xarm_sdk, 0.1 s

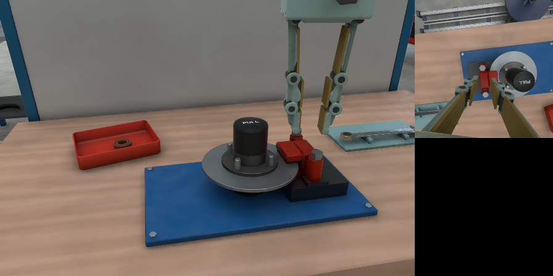R 648 -560 141, 0 1 -100, 25 97 1, 35. Camera 144 -305 372, 89 -14 -44, -16 -99 -3
arm.set_servo_cartesian([647.6, -560.1, 140.8, 179.6, -0.4, 165.7])
arm.set_gripper_position(167)

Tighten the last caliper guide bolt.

arm.set_servo_cartesian([674.0, -559.8, 139.8, 180.0, 0.0, 182.7])
arm.set_gripper_position(170)
